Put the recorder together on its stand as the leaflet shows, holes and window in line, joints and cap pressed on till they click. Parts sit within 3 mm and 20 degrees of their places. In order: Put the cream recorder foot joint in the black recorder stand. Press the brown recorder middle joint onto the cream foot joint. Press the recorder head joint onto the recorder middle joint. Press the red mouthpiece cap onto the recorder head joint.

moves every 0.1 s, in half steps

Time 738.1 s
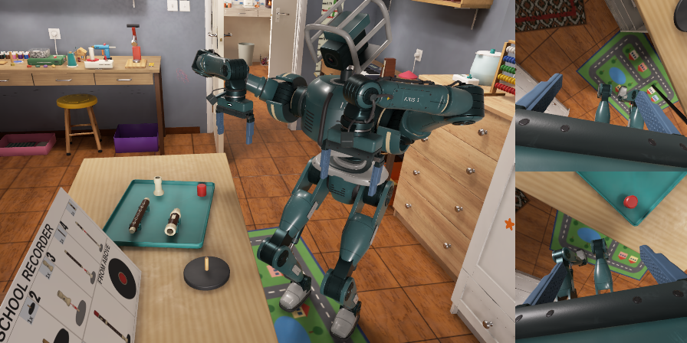C527 R486619551500600499421500561110e456575619 L557606454500600500421500561110e625564482

hold
B503499506
B509496520
B517493538
B524491552
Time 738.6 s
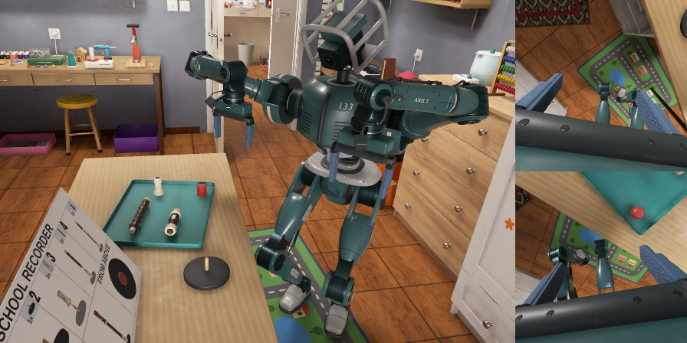C527 R485618541500600499416500554110e451575610 L564605449500600500416500555110e628564483

B528490559
B527490558
B523492550
B516494535
B507497516
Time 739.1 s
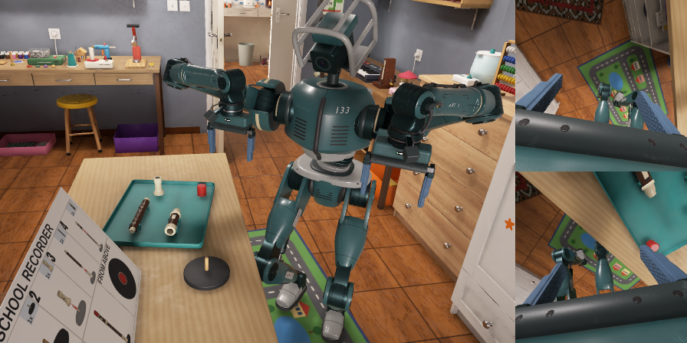C527 R486619517500600499408500538110e439575576 L579606441500600500408500539110e637564486

hold
hold
hold
hold
hold
R484508509502504499460 L513500515500498500500
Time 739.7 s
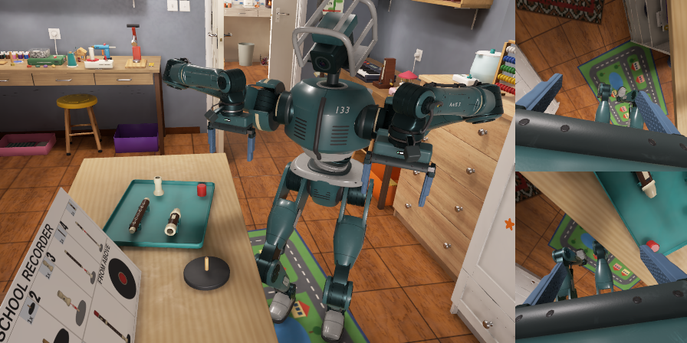C527 R486618517500600499408500539110e439575575 L579606441500600500408500539110e637564486

R466518520504510499460 L532500532500494500500
R446528535507516496460 L549498551500490500500
R429536545511520494460 L562500566500488500500
R418540551511522494460 L568500572500486500500e584514544
R414542552511524494468 L572500575500484500500
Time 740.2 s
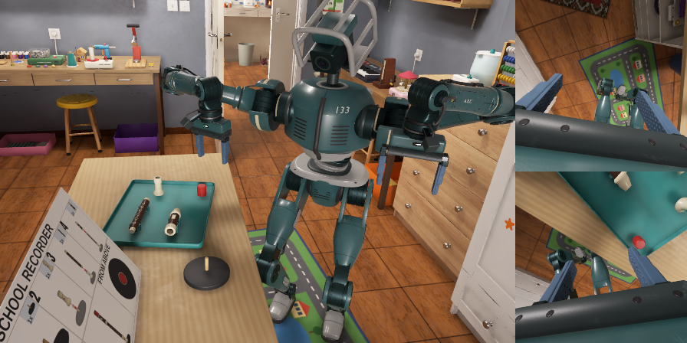C527 R469627527505600506415501553074e434585589 L593606456500600499405500530110e656566494

R412544553511524494500 L572498575502484499500
R412544553511524494500 L571500573502486499500
R412544553510526492500 L570500571502486499500
R412544553510526492500 L565500569502486499500
R412544553510524492500 L549500553502490499500
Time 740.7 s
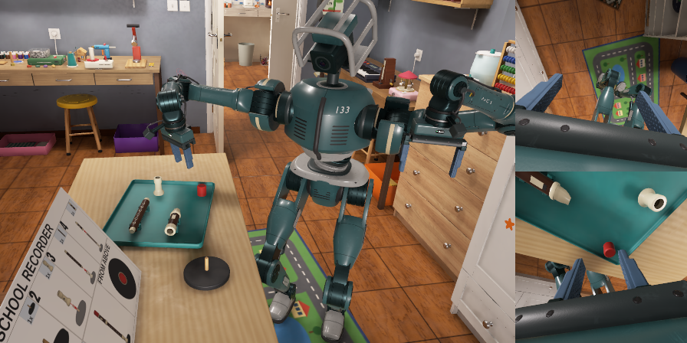C527 R445639541515598513430501572051e433597608 L612606476499600499401500516110e675579506

R413544550510524492500 L535500535502494499500
R418542546508524491500 L518500517
R426536544506520494500
R444528534505516496500
R465518520503510497500 L500500500
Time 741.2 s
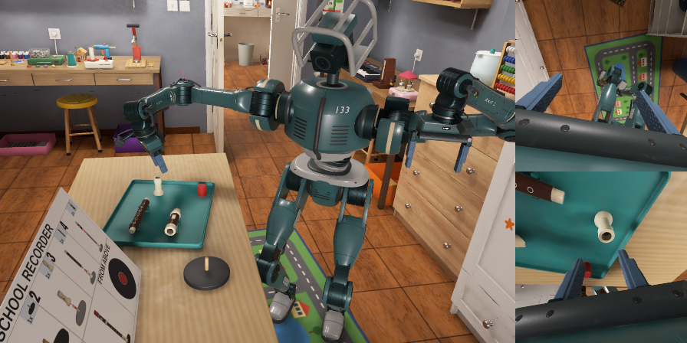C527 R424649554525595516446500584051e435602615 L616606481500600500401500514110e678583509

R482508508
hold
hold
hold
hold
R500518500
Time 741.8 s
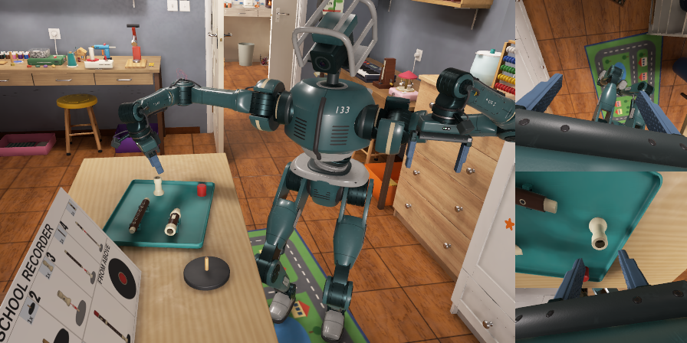C527 R422651555526595516447500585051e435602616 L616606481500600500401500514110e678583509

R501538502
R501548504500502500500
R503548501
R502542499
R500534500
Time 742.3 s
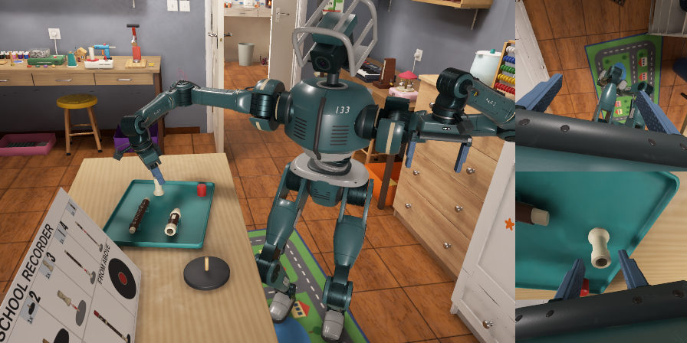C527 R422662555526595516448500585051e435603616 L616606481500600500401500514110e678583509

R498520501
hold
R500500500
hold
R500500500500500500460
R500500500500500500460
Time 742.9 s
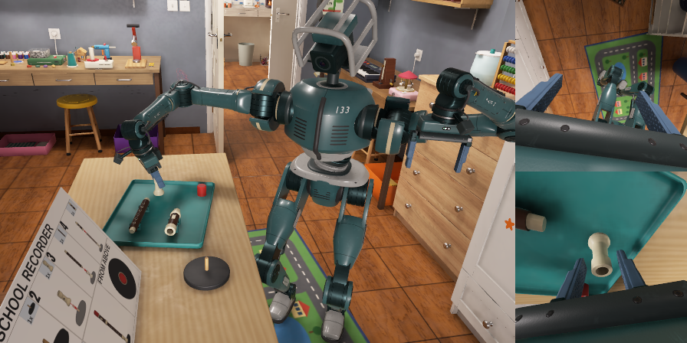C527 R422665555526595516448500585042e435603615 L616606481500600500401500514110e678583509

R500500500500500500460
R500500500500500500463
hold
hold
R500496500
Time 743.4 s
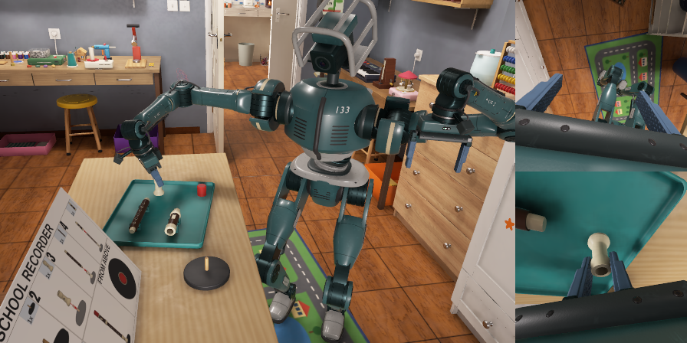C527 R422665555526595516448500585026e435603615 L616606481500600500401500514110e678583509

R500476500
R501454497
R510436480500502500500
R522428459500506500500
R539448428502512499500 L500500500
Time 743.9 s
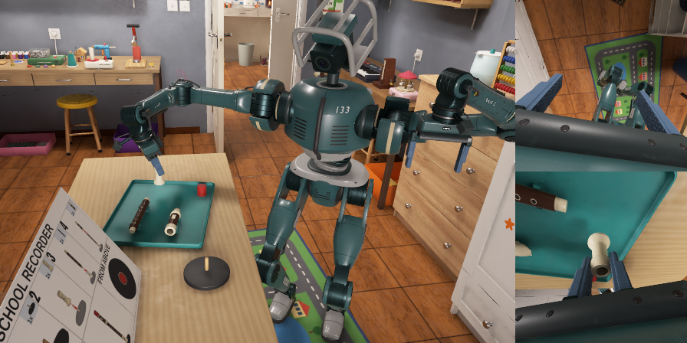C527 R425650548526595515451500587026e434601613 L616606481500600500401500514110e678583509

R552472403502518499500
R559486392500520500500
R561488391498520501500e494480418
R559490392500520500500e499478410
R558490390499520498500e506478410 L500500500500498500500
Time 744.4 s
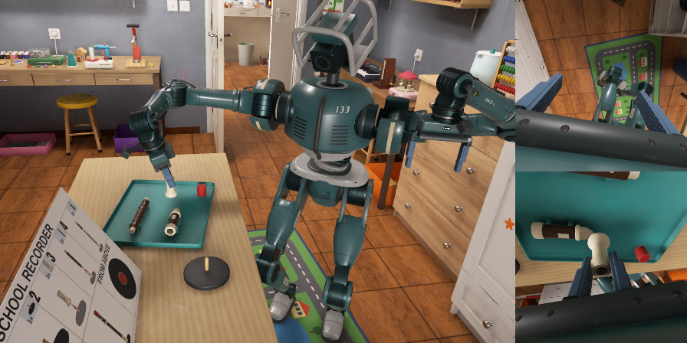C527 R442646519529595511468499595026e432596590 L616606481500600500401500514110e678583509

R560490389497520499500
R560490389498520501500
R558490390498520501500
R558490390498518501500
R558490390498518501500
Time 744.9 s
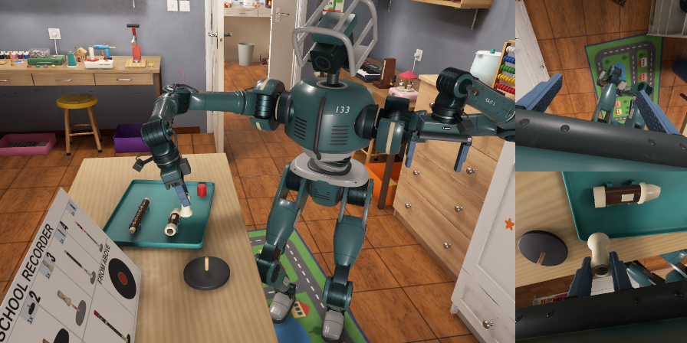C527 R459643488531595505486499599026e438592563 L616605481500600500401500513110e678583509

R558490390498520501500e552488403
R558490390498520501500
R557492392498520501500
R552506403500518500500
R542520418498514501500
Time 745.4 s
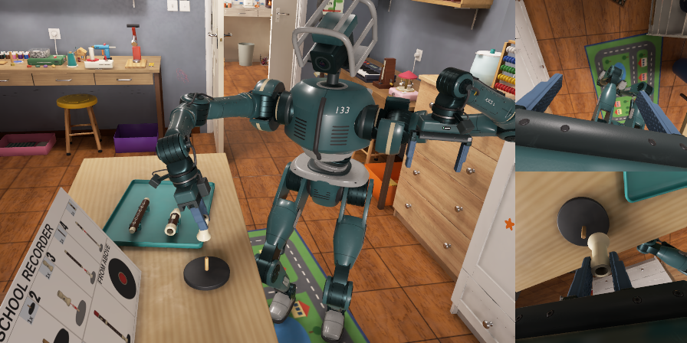C527 R475642460532595500504499600026e456592537 L616606481500600500401500513110e678583509

R524534452498508501500
R507540483
R497530497
R497514499
hold
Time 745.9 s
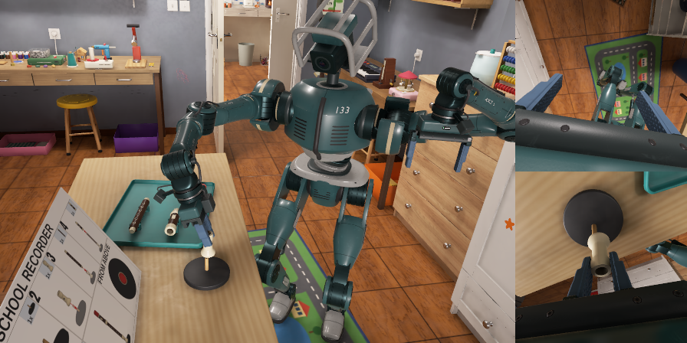C527 R477649456532595498506500600026e462596532 L616606481500600500401500513110e678583509

R500502500
hold
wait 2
R499502498501502502500
R496504495
R496504493
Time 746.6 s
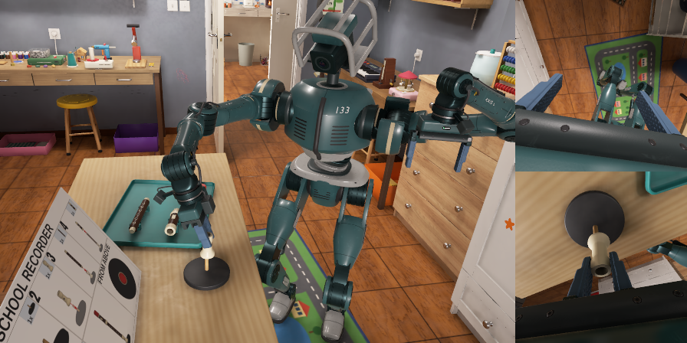C527 R476650455531595498507499600026e463597531 L616606481500600500401500513110e678583509

R496506495498500501500
R499508496
R499510498
R500510500
R498510501
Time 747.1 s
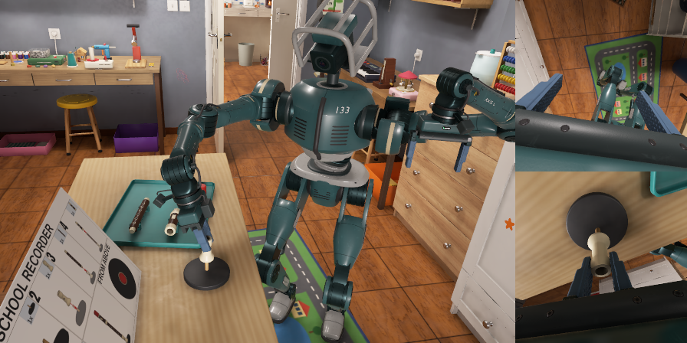C527 R476652454530595498507500600026e463598531 L616606481500600500401500513110e678583509

R500512500
R500512500
R500510500
R500512500
R500512500
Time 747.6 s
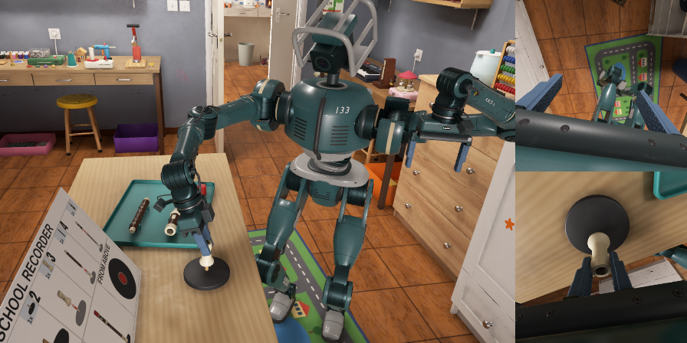C527 R476655454530595498507500600026e463599531 L616606481500600500401500513110e678583509

R500512500
R500510500
R500510500
R500510500
R500512500
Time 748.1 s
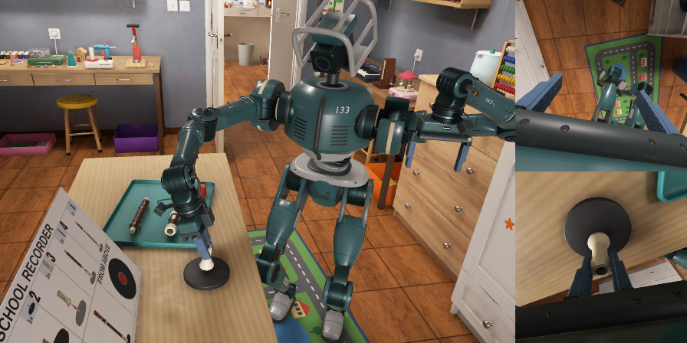C527 R476658454530595498507500600026e463601530 L616606481500600500401500513110e678583509

R500512500
R500512500
R500510500
R500510500
R500512500
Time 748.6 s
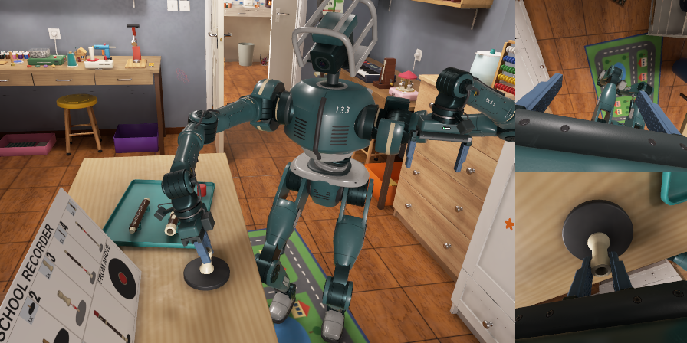C527 R476661454531595497507500600026e463603530 L616605481500600500401500513110e678583509

R500512500
R500500500
hold
hold
hold
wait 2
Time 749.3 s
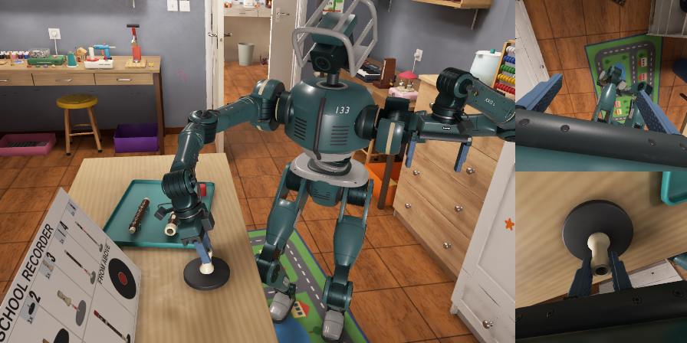C527 R476661454531595497507500600026e463603530 L616606481500600500401500513110e678583509

R500500500500500500516
hold
hold
hold
R500498500
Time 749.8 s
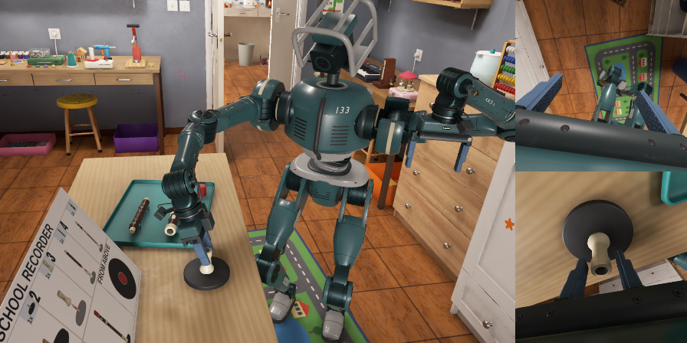C527 R476661454531595497507500600042e463603530 L616606481500600500401500513110e678583509

R494482500
R486462503
R473444509500508500500
R461440522501516497500
R444462540500534494500
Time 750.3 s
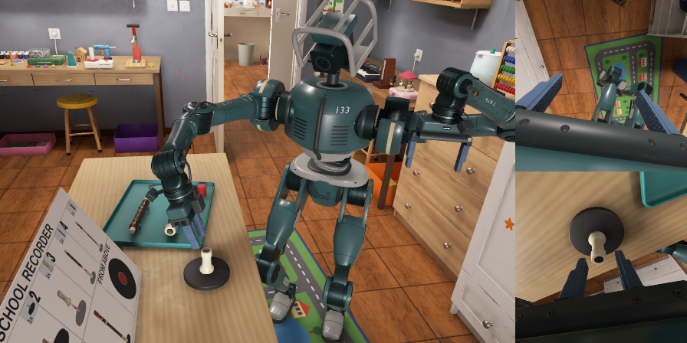C527 R469649458531595495516500599042e459597534 L616606481500600500401500513110e678583509

R433492558497550491500
R428510568496558489500
R429512570496560487500
R427514571494560489500
R424516570493560492500e453504619
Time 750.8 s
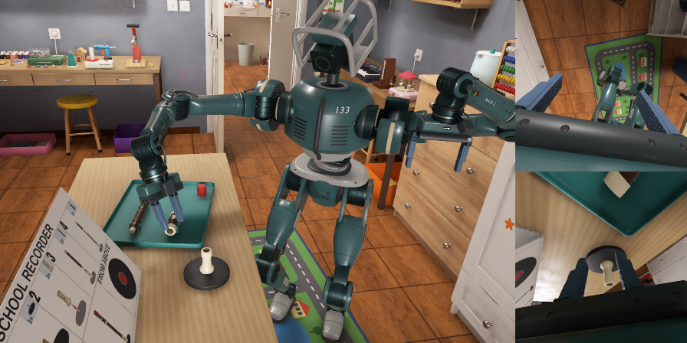C527 R448652477531591472566500575042e437598564 L616606481500600500401500513110e678583509

R425514567491558492500e466504613
R424514570491558492500e476508611
R422516570489560493500e486510608
R422516568490558495500
R425514567491556497500
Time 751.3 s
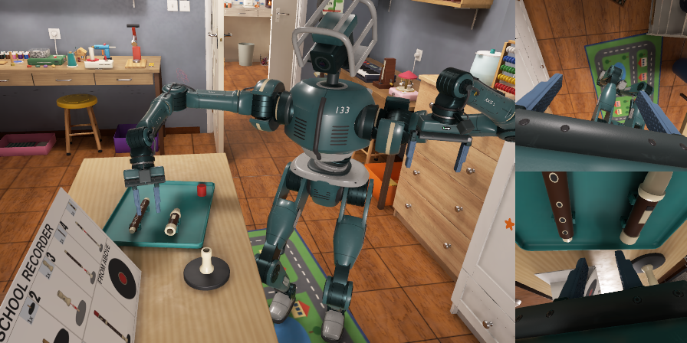C527 R427656495514585449596500527042e431600594 L616606481500600500401500513110e678583509

R432512561491552499500
R446510547491540499500
R465508533496526499500
R480504517498514501500
hold
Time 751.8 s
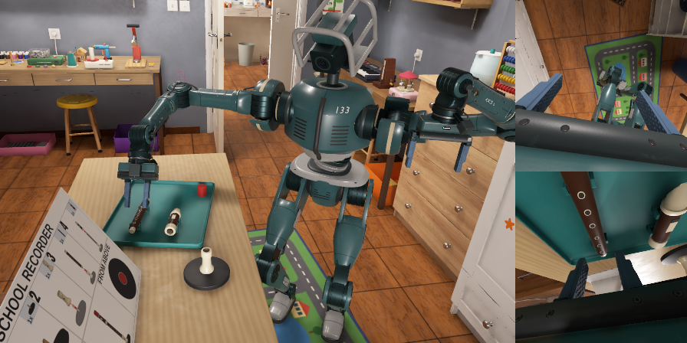C527 R416658505500582442600500500042e433602609 L616606481500600500401500513110e678583509

hold
hold
R501520497
R501540497
R499550498
R500550500
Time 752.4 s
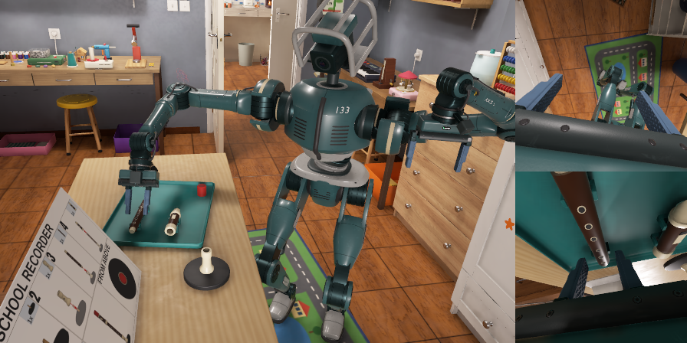C527 R416665504500582443600500500042e433603607 L616606481500600500401500513110e678583509

R500544500
R500536500
R500520500
R500506500
hold
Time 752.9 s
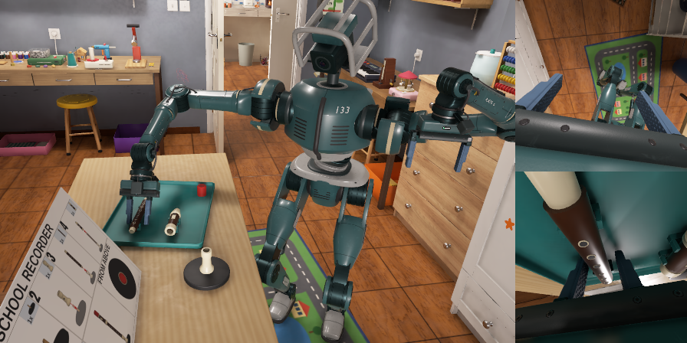C527 R416672504500582442600500500042e432604605 L616606481500600500401500513110e678583509

hold
R500502500502500499460
hold
hold
hold
hold
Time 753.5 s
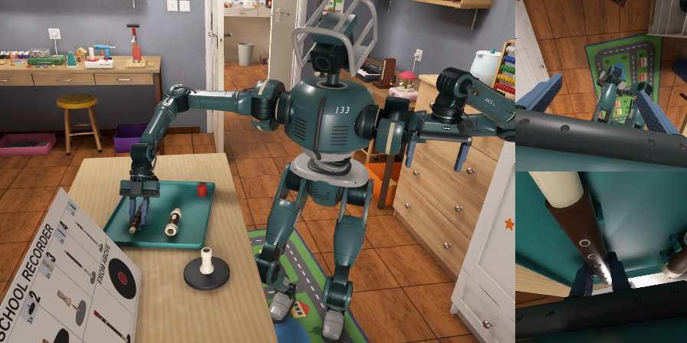C527 R416672504500582443600500500023e432604605 L616606481500600500401500513110e678583509

hold
R500490500
R500470500
R506444494504494501500
R521424487513484500500
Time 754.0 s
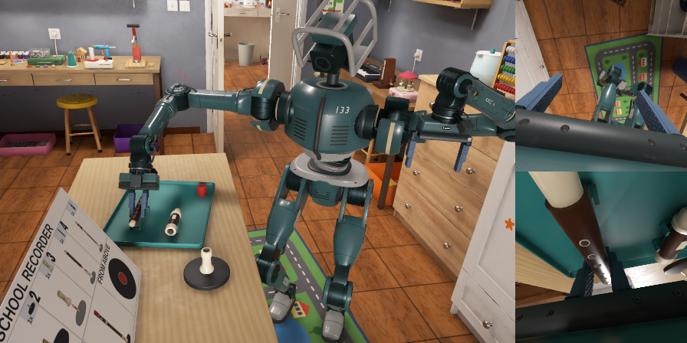C527 R417664504502584445600500504022e432603606 L616605481500600500401500513110e678583509

R536428475524472503500e494472451 Le500500500
R550448466535460505500
R558466459541454509500
R560474459542452513500
R558474459541452516500
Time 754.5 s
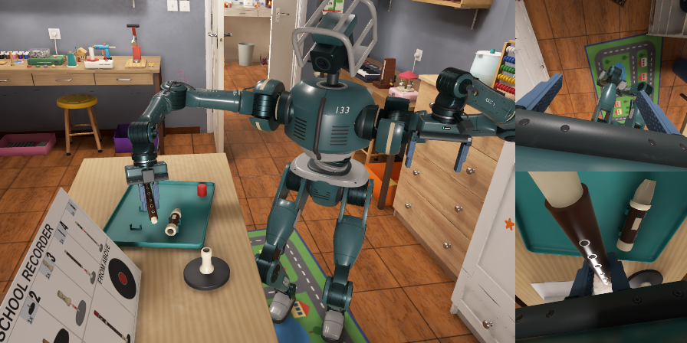C527 R432652494509598480591500543022e432595583 L616605481500600500401500513110e678583509

R554474461538452519500
R552474459535452524500
R551472458535452528500
R551472456532452532500
R548470454528452533500e566466408
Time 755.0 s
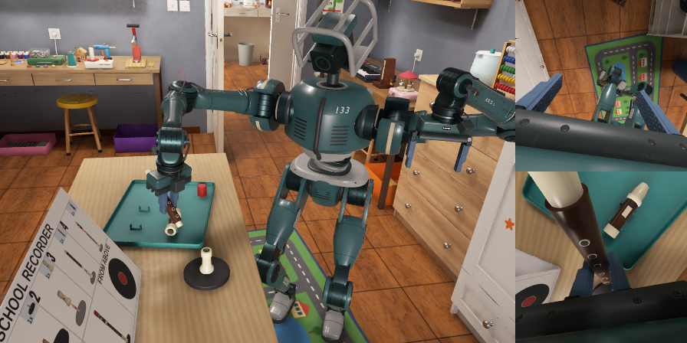C527 R446644483484598512562500579022e445587553 L616606481500600500401500513110e678583509

R546470453524452534500
R547470451521452537500
R546470449518452540500
R546466447514452542500
R547466446510452541500
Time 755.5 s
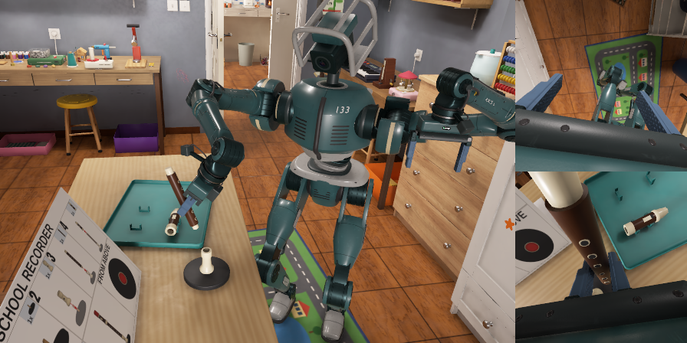C527 R459635469443581512520500598022e465580533 L616606481500600500401500513110e678583509

R549466444504452543500
R549476444501454542500
R551494443500458538500
R542514454498470526500
R525530473498484513500
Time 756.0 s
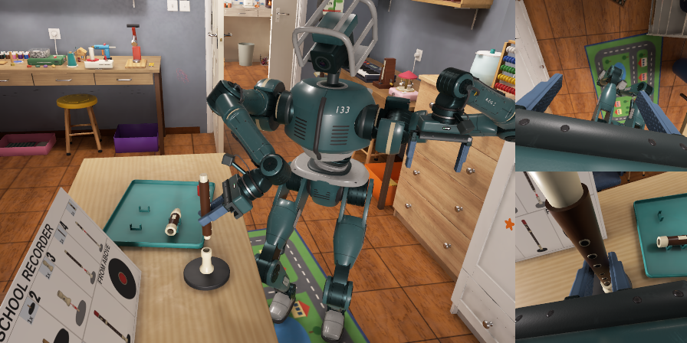C527 R472634455420558487484500599022e481579525 L616606481500600500401500513110e678583509

R511530488
R503520497
R500510500
hold
hold
hold
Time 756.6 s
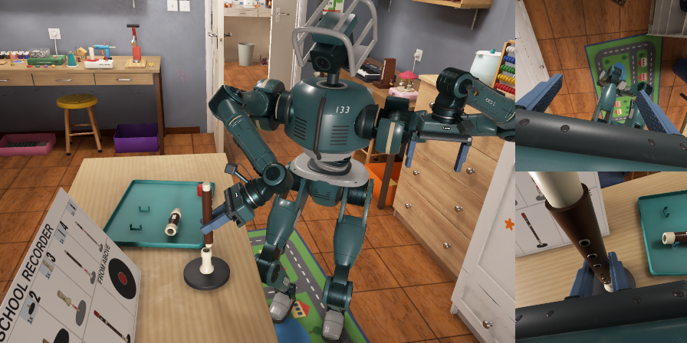C527 R472637454419558487483500599022e482582523 L616606481500600500401500513110e678583509

R501506502
R500510500
R500508500
hold
hold
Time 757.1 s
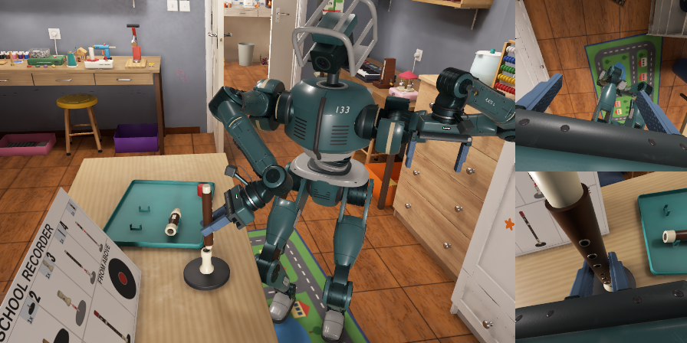C527 R472639454420558487484500599022e482582523 L616606481500600500401500513110e678583509

R500500500
hold
R498500501
R496500499499498503500
R494502500
R494502500499500503500
R496506501
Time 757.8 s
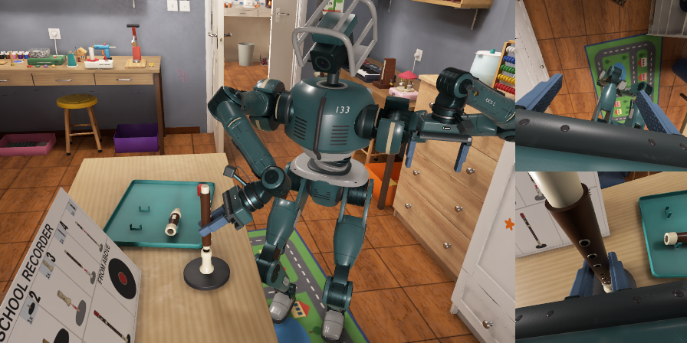C527 R471639454419556486483501599022e482583523 L616606481500600500401500513110e678583509

R500510500
R500510500
R500510500
R500512500
R502512499
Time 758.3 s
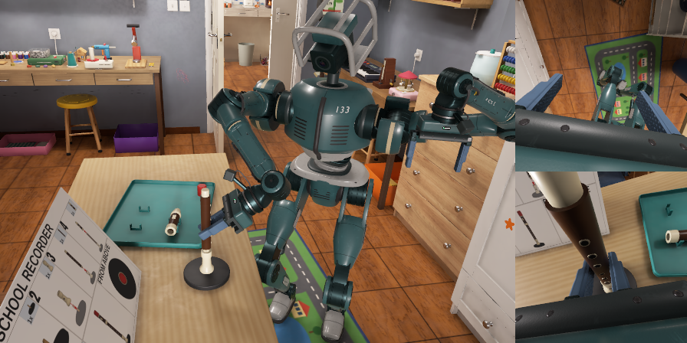C527 R471642454418556486483501599022e482584523 L616605481500600500401500513110e678583509

R500514500
R500518500
R500516500
R500520500
R500524500
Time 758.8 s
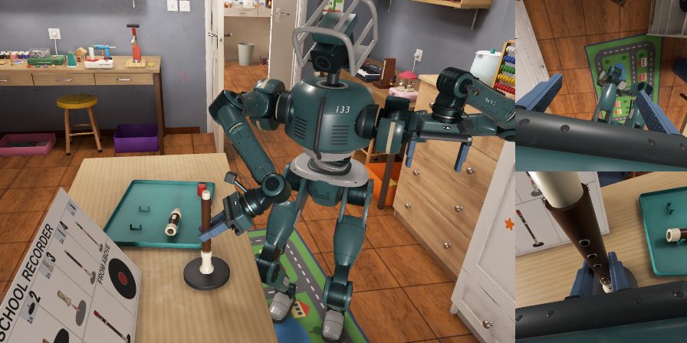C527 R471644454418555486483501599022e482585522 L616605481500600500401500513110e678583509

R500528500
R500526500
R500530500
R499504498500500500500
R500504500501500497500
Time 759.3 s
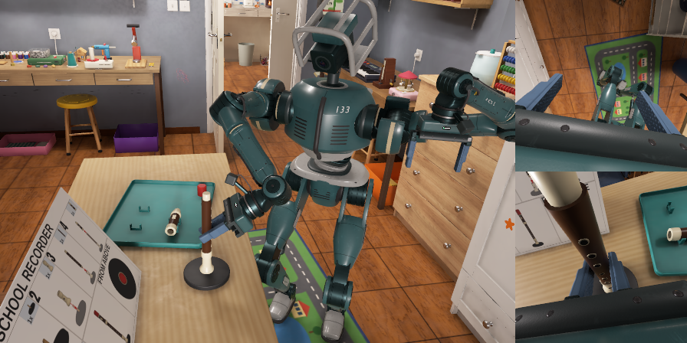C527 R471644454417555486483501599023e483586522 L616606481500600500401500513110e678583509

hold
R500504500
hold
hold
R500500500500500500500
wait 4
R500500500500500500526
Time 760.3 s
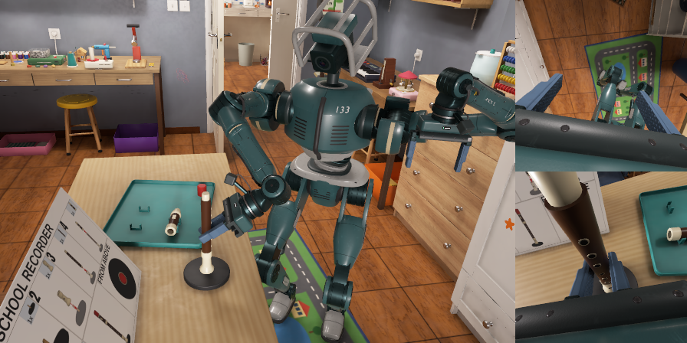C527 R471644454418555486483501599022e483586522 L616605481500600500401500513110e678583509

hold
hold
hold
hold
hold
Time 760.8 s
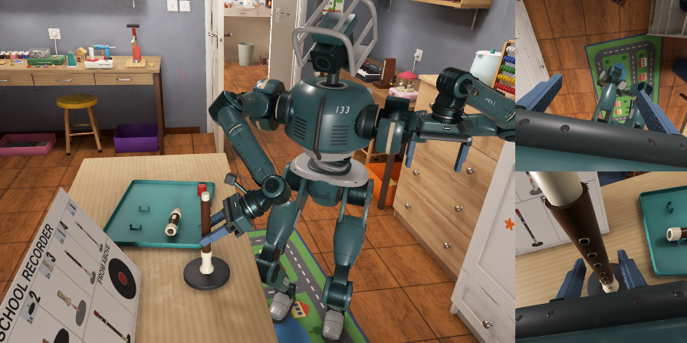C527 R471644454418555486483501599048e483586522 L616606481500600500401500513110e678583509

R509494501
R529484505501498497500
R549470509
R563458511
R567454518500496500500
